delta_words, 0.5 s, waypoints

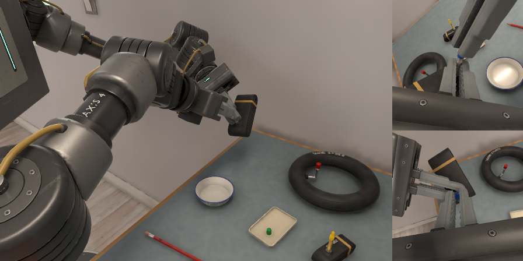R 44 299 571, 62 58 53, 67 -3 -74, 8. L 62 326 592, 40 47 -79, -82 57 -8, 7. Camera 506, -3 52 86, 100 7 0

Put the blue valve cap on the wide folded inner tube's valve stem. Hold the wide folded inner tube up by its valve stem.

R right 1 down 1 away 1 tipnear 4 cw 1 tipleft 4 open 15 L up 1 tipaway 0 close 7
